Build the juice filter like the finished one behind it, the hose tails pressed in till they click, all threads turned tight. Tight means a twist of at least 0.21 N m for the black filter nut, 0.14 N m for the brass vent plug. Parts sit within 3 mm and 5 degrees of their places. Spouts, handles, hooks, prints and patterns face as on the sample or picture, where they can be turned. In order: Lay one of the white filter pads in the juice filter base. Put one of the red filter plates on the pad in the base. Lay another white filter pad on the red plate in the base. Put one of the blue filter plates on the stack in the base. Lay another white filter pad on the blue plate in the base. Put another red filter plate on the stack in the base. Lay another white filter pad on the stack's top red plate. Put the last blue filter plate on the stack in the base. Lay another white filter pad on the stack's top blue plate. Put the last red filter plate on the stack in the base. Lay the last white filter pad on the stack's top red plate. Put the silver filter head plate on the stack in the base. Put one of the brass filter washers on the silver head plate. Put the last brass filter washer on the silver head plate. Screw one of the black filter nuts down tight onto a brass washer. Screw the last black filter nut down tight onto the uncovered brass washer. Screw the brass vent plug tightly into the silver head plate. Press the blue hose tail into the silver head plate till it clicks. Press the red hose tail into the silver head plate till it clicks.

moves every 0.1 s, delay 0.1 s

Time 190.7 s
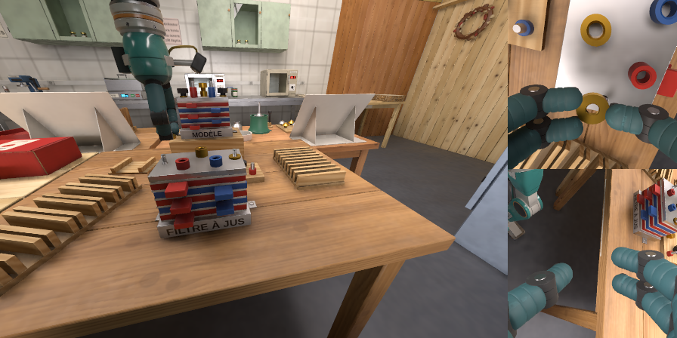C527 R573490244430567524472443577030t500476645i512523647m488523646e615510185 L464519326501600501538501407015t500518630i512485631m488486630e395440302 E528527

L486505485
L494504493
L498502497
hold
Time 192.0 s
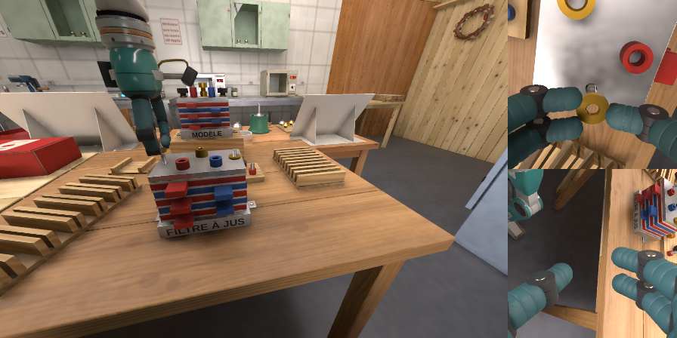C527 R573490244430567524472443577030t500476645i512523647m488523646e615510185 L461525322500600500536500407015t500518630i512485631m488486630e393441301 E528527

L501509500
L500509500
L499509500
L500508500
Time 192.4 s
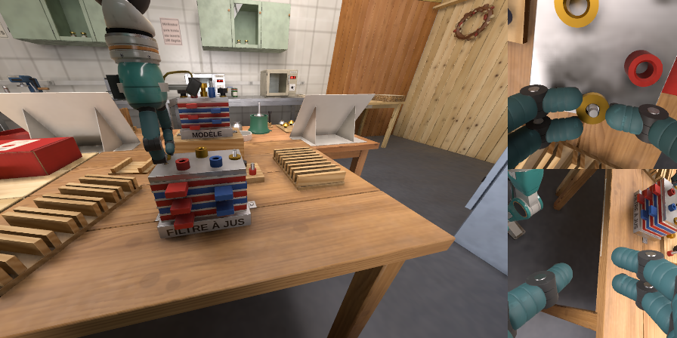C527 R573490244430567524472443577030t500476645i512523647m488523646e615510185 L462528322500600500536500407015t500518630i512485631m488486630e394441302 E528527

L500505500
L500502500
hold
hold
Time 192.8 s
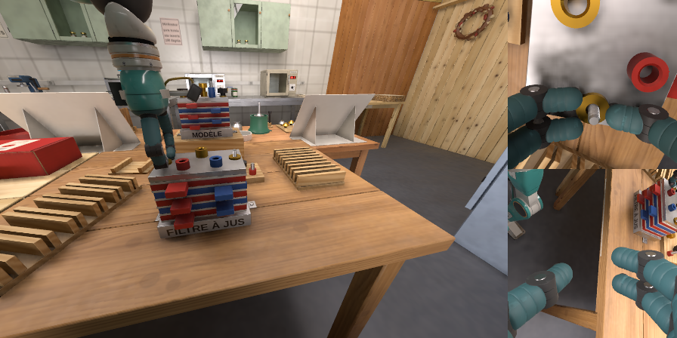C527 R573490244430567524472443577030t500476645i512523647m488523646e615510185 L462530322500600500536500407015t500518630i512485631m488486630e395442303 E528527

Lt500498499i500502499m500501500
L500500500500501500500t500501500i500501500m500501500
L500500500500502500500t500502500i500498500m500498500
Lt500503500i500497500m500497500
L500498500t500504500i500494500m500493500
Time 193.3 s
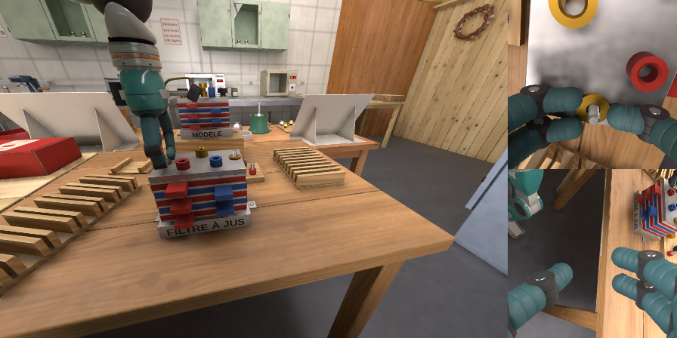C527 R573490244430567524472443577030t500476645i512523647m488523646e615510185 L462530322500600500535500406016t500519630i512485631m488486630e395442303 E528527

L500495500i500495500
L500491500
L500488500
L500483500
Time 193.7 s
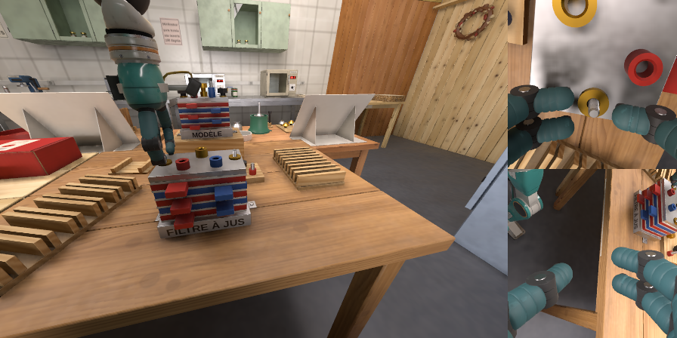C527 R573490244430567524472443577030t500476645i512523647m488523646e615510185 L462528322500600500535500406025t500522629i512480631m488480630e394442302 E528527

L500480500
L500482500
L500487500
L500492500
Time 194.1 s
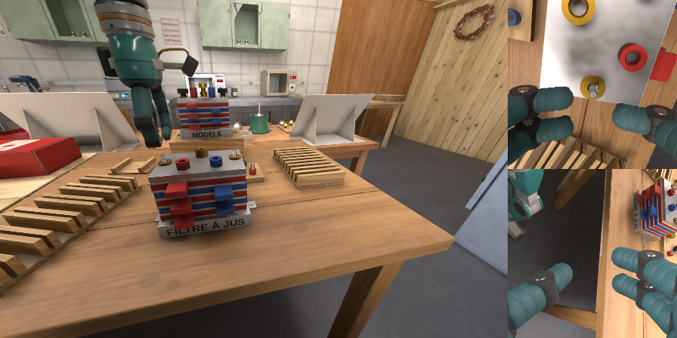C527 R573490244430567524472443577030t500476645i512523647m488523646e615510185 L462520322500600500535500406026t500522630i512479631m488479630e393440300 E528527

hold
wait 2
Lt500502503i500498502m500498503
Lt500512511i500487510m500487511
Lt500531517i500468517m500467517
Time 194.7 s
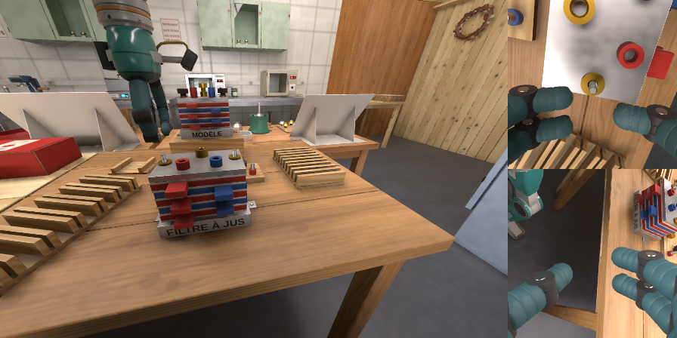C527 R573490244430567524472443577030t500476645i512523647m488523646e615510185 L462519322500600500535500406029t500524631i512478632m488478632e392439300 E528527

Lt500542514i500459514m500459514
Lt500538505i500465506m500465506
Lt500524499
Li500488498m500488498
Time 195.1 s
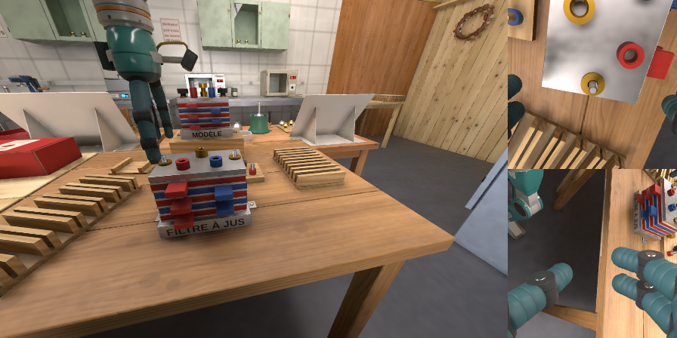C527 R573490244430567524472443577030t500476645i512523647m488523646e615510185 L462519322500600500535500406117t500569648i512435649m488434648e392439300 E528527

hold
Lt500501499
L500497501500498500500t500492499i500508499m500508499
L501493503500492500500t500488500i500511500m500512500
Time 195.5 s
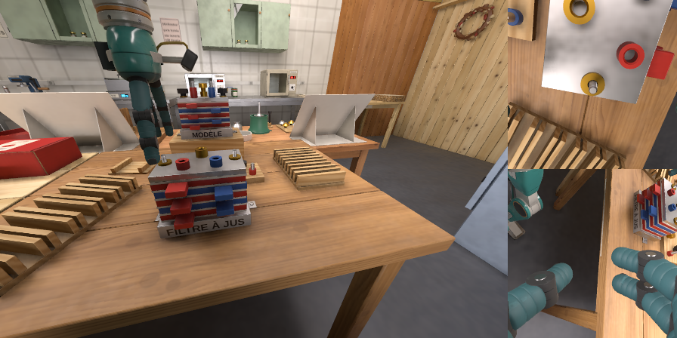C527 R573490244430567524472443577030t500476645i512523647m488523646e615510185 L462519322500600500535500406126t500575646i512427647m488427647e392439300 E528527

L501491506500484500500t500489499i500511499m500511499
L502492510500477500500t500491499i500510499m500511499
L502495514500472500500t500493500i500511500m500511500
L502499515500468500500t500494500i500512500m500512500e508497505
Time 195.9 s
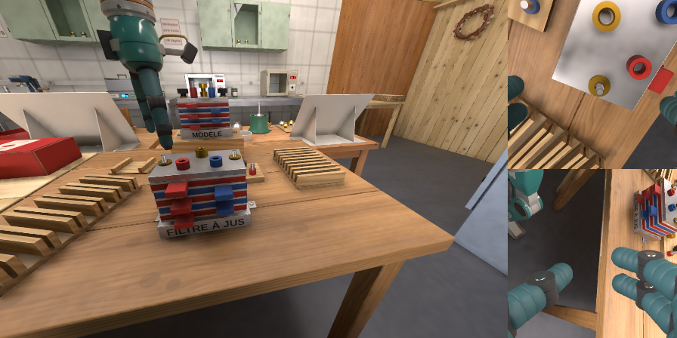C527 R573490244430567524472443577030t500476645i512523647m488523646e615510185 L462515326500600500558500419101t500560645i512442646m488443646e393439300 E528527

L503502515499466500500t500494500i500512500m500513500e507497505
L503503515500466500500t500493500i500512500m500512500e509499506
L502505515500465501500t500492500i500512500m500512500
L502506515500465500500t500492500i500512500m500512500
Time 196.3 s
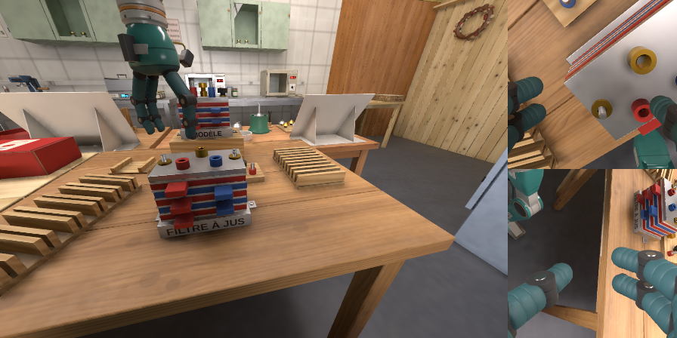C527 R573490244430567524472443577030t500476645i512523647m488523646e615510185 L463516332500600500590500457078t500553646i512457647m488457647e396438302 E528527

L502508514500465500500t500491500i500512500m500512500
L502507514500466500500t500491500i500511500m500510500
L502507514500466500500t500491500i500505500m500505500
L503507514500465500500t500489500i500504500m500503500e509500506
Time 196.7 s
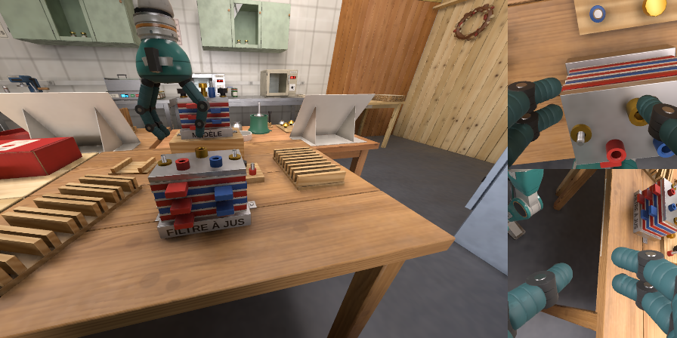C527 R573490244430567524472443577030t500476645i512523647m488523646e615510184 L464519338500600500600500501057t500543646i512469647m488469647e399439305 E528527

L503508514500465500500t500488500m500502500e510499506
L502508514500465500500t500496499i500505499m500505499
L502508513500465500500t500486496i500513497m500513497
L502509513500465500500t500496499i500502499m500502499
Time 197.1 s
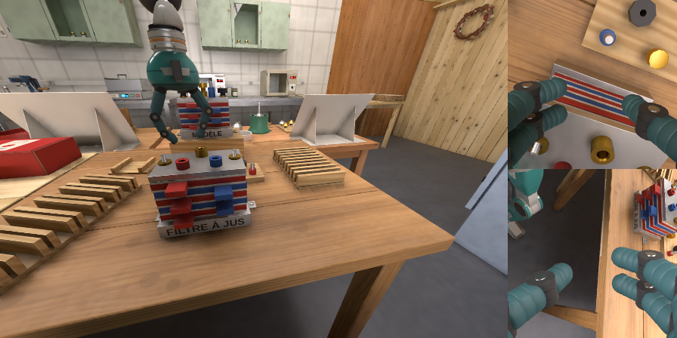C527 R573490244430567524472443577030t500476645i512523647m488523646e615510185 L465523344500600500583500556040t500532645i512474646m488474646e403440307 E528527

L502509513500465500500t500486497i500507498m500507498
L502509513500465500500t500503502i500493502m500493502
L502509513500466500500e511501506
L502509513500465500500
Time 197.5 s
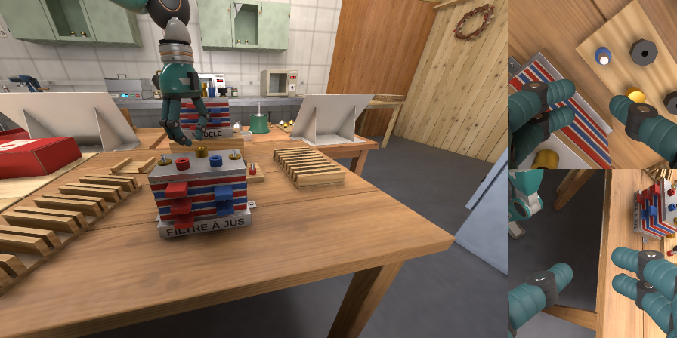C527 R573490244430567524472443577030t500476645i512523647m488523646e615510185 L466527350500600500544500590029t500524644i512477646m488477646e406442310 E528527

L502509513500465500500
L502510512499465500500i500499500
L502510512499465500500
L502510512500465500500
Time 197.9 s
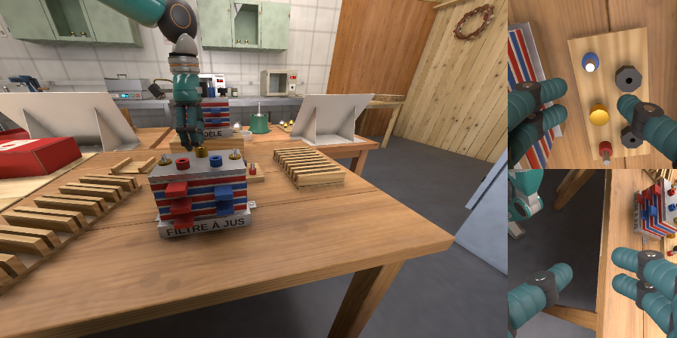C527 R573490244430567524472443577030t500476645i512523647m488523646e615510185 L467531355500600499494501600038t500528645i512473647m488473647e411443312 E528527

L502511512500466500500
L501511512500466500500e512502505
L502511512500467500500
L502510512500469500500
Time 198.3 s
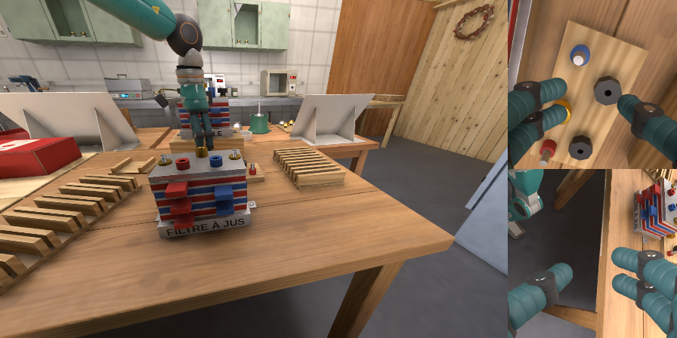C527 R573490244430567524472443577030t500476645i512523647m488523646e615510185 L467536360500600499447501585038t500528645i512473647m488473647e415445315 E528527

L501512509500474501500
L501510508500481500500
L501508505500488500500
L500504502500494500500
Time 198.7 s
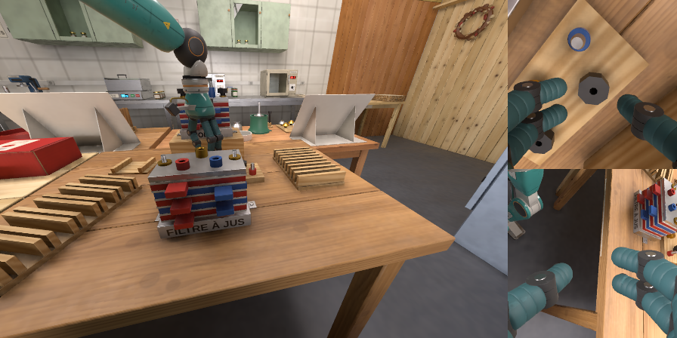C527 R573490244430567524472443577030t500476645i512523647m488523646e615510184 L468540364500600499422500563038t500528645i512473647m488473647e420447317 E528527

hold
L500500500
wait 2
L501506502
L501512503
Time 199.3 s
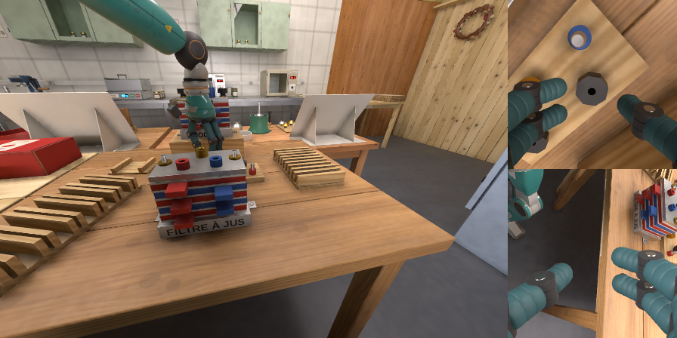C527 R573490244430567524472443577030t500476645i512523647m488523646e615510185 L468541364500600499419500559038t500528645i512473647m488473647e420448317 E528527

L501518503501500500500
L501520503
L501519502
L500515501
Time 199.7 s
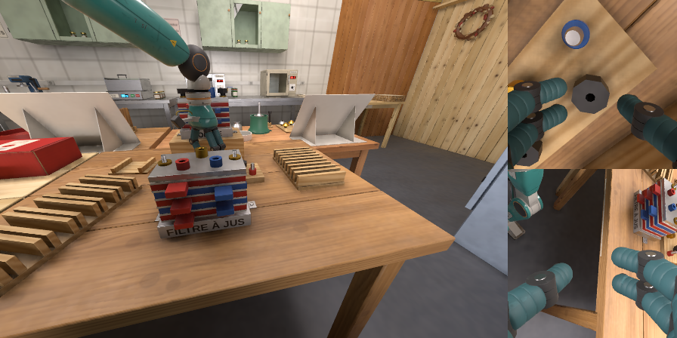C527 R573490244430567524472443577030t500476645i512523647m488523646e615510184 L469548365500600500419500559038t500528645i512473647m488473647e422452318 E528527

L500509501
hold
L500500500
Lt500496500i500505500m500505500
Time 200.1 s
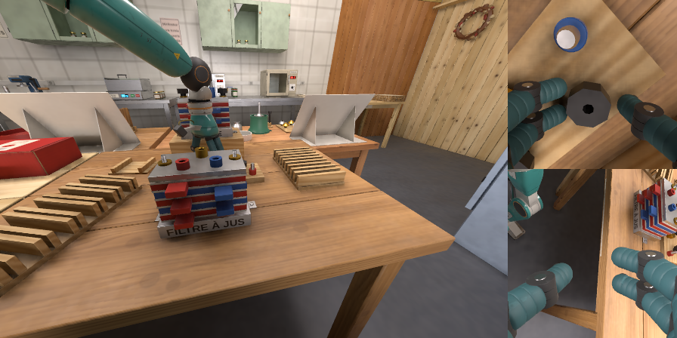C527 R573490244430567524472443577030t500476645i512523647m488523646e615510184 L469552366500600500419500559038t500528645i512473647m488473647e424454319 E528527

Lt500495500
Lt500495500i500505500m500506500
Lt500495500i500505500m500506500
Lt500497499i500503499m500503499
Lt500483494i500513496m500513496
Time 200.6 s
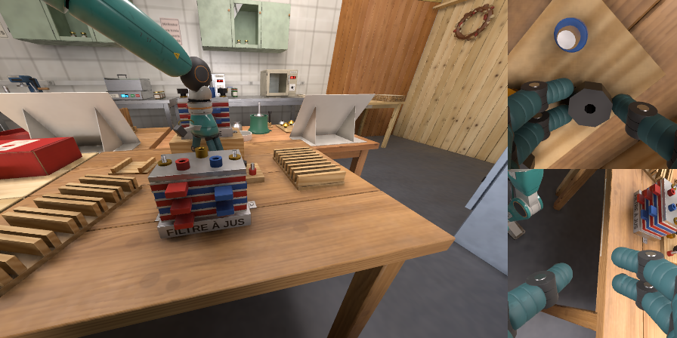C527 R573490244430567524472443577030t500476645i512523647m488523646e615510185 L469552366500600500419500559028t500523646i512478647m488478647e423454319 E528527

Lt500472486i500521491m500522490
Lt500471486i500521491m500523490
Lt500477490i500517494m500520493
Lt500481492i500514495m500518494
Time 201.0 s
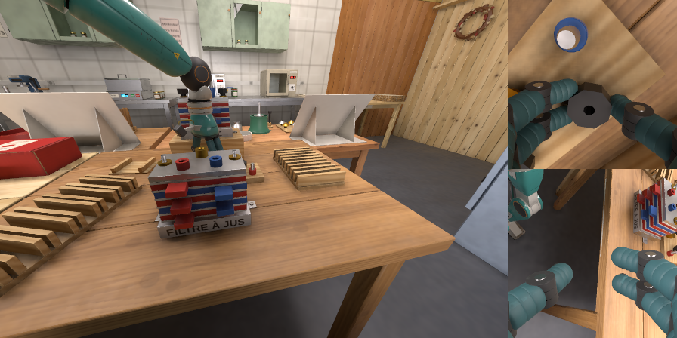C527 R573490244430567524472443577030t500476645i512523647m488523646e615510184 L469552366500600500419500559022t500520644i512481646m488479646e423454319 E528527

Lm500517494
L500499500t500482493
L500493500
L500486500i500514496
L500480499
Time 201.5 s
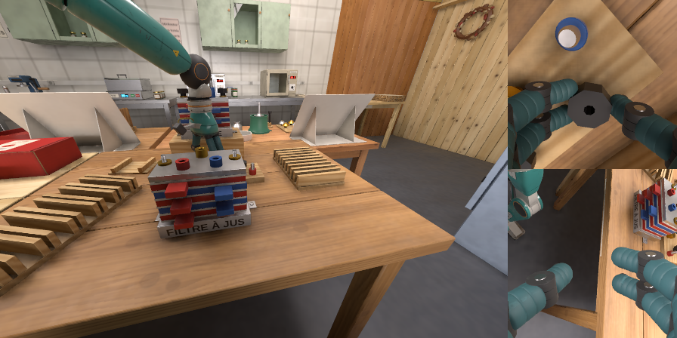C527 R573490244430567524472443577030t500476645i512523647m488523646e615510184 L469550366500600500419500559023t500520645i512481646m488479646e423453319 E528527

L501475497i500513496
L505468493500498500500t500482493
L509465486500495500500
L514465478499492500500t500483494m500516495
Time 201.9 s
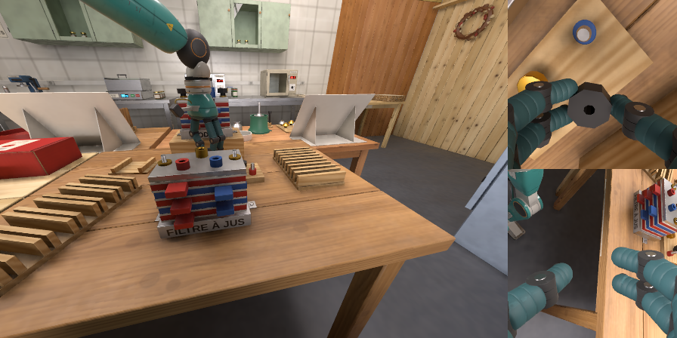C527 R573490244430567524472443577030t500476645i512523647m488523646e615510184 L470538364500600501418500557023t500520645i512481646m488479646e421448317 E528527

L518468471499490500500e498476493
L522471468499488500500i500512496
L523473465499488500500t500484494m500515495
L524476464500488500500i500511496
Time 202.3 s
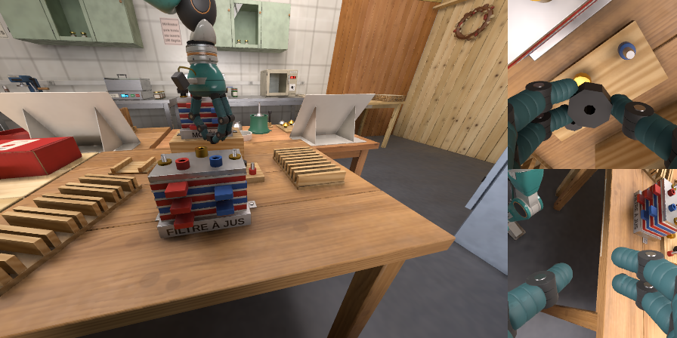C527 R573490244430567524472443577030t500476645i512523647m488523646e615510185 L478524352500600500410500544023t500520645i512481646m488479647e419438314 E528527

L525479464500487500500t500485494m500514495
L524483465499487500500
L521487468499488500500i500510497
L515494477499491500500
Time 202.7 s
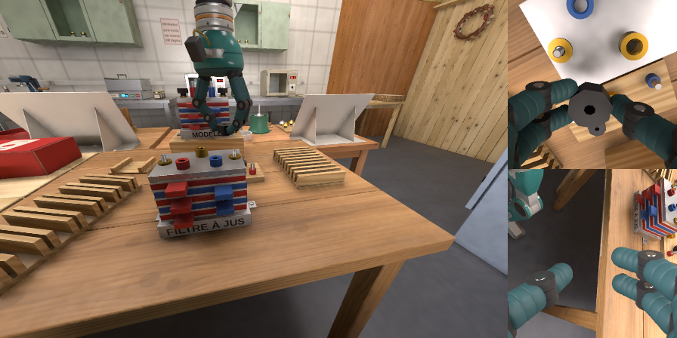C527 R573490244430567524472443577030t500476645i512523647m488523646e615510185 L488516336500600501404500527023t500521645i512481646m488479647e421431312 E528527

L510500486499494500500
L505502493
L502501497500499500500
hold
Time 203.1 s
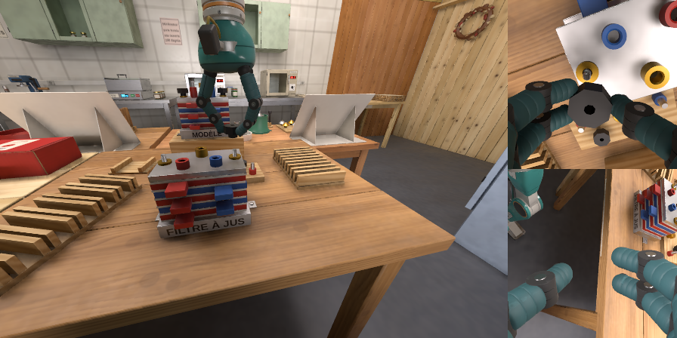C527 R573490244430567524472443577030t500476645i512523647m488523646e615510185 L492515331500600500402500519023t500521645i512481646m488479647e424429312 E528527

L500500500
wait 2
L500501500
L501503499
L501504498
L500504497
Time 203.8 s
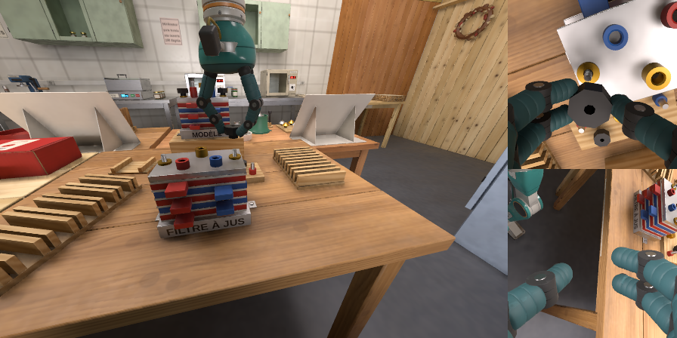C527 R573490244430567524472443577030t500476645i512523647m488523646e615510185 L493516331500600500402500519023t500521645i512481646m488479647e425429312 E528527

L500505497
L500505498
L501505498
L501504498
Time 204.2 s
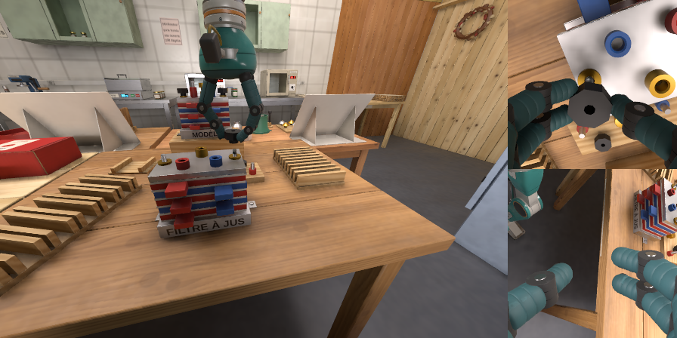C527 R573490244430567524472443577030t500476645i512523647m488523646e615510185 L493518329500600500402500519023t500521645i512481646m488479647e425430312 E528527

L500505498
L500505499e503498500
L500505499
L500505500
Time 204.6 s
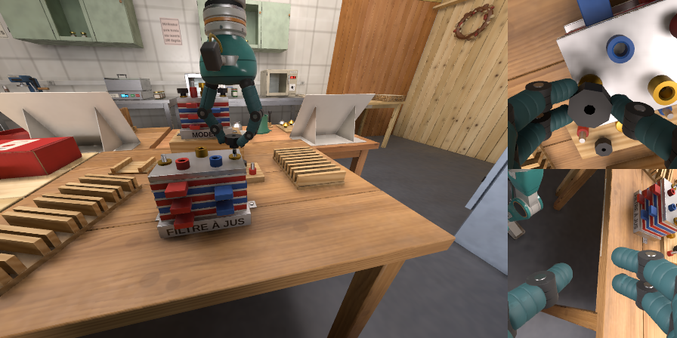C527 R573490244430567524472443577030t500476645i512523647m488523646e615510185 L493520329500600500402500519023t500521645i512481646m488479647e426430313 E528527

L500505500
L500505500
L500505500
L500505500
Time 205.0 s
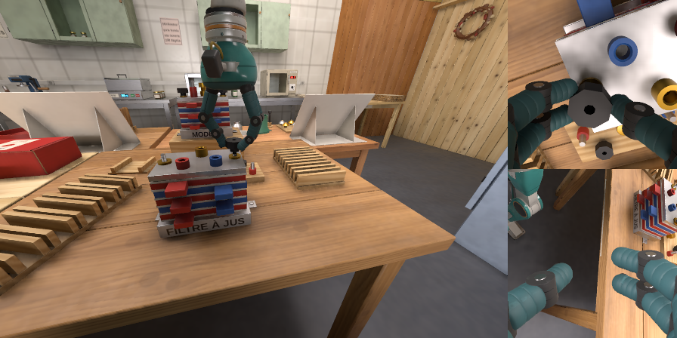C527 R573490244430567524472443577030t500476645i512523647m488523646e615510185 L493522329500600500402500519023t500521645i512481646m488479647e426430313 E528527

L500504500
L500500500t500484494i500511496
Lt500481492i500513495m500516494
hold
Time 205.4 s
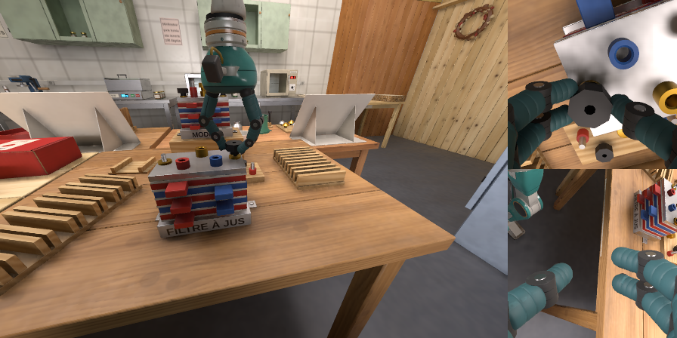C527 R573490244430567524472443577030t500476645i512523647m488523646e615510185 L493523328500600500402500519023t500521645i512481646m488479646e426431313 E528527

hold
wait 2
L500500501500503500500t500482493i500512496
L500500501500522500500t500484494i500511496m500514495
L500500501500542500500
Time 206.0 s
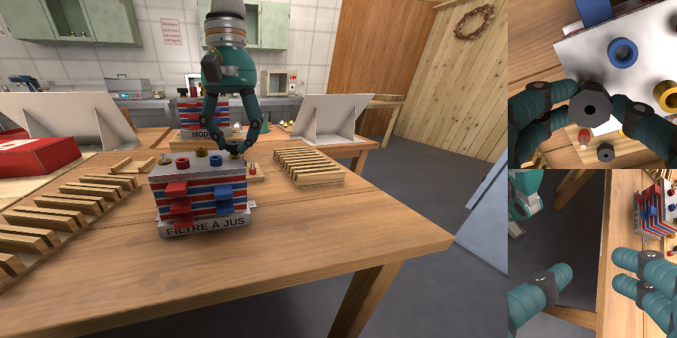C527 R573490244430567524472443577030t500476645i512523647m488523646e615510185 L493523328500600500403500524023t500521645i512481646m488479646e426431313 E528527

L500501501500553500500i500511497
L501501500500556500500e499505502
L501500500501557500500
L501500499501556500500t500482493i500513496m500516495
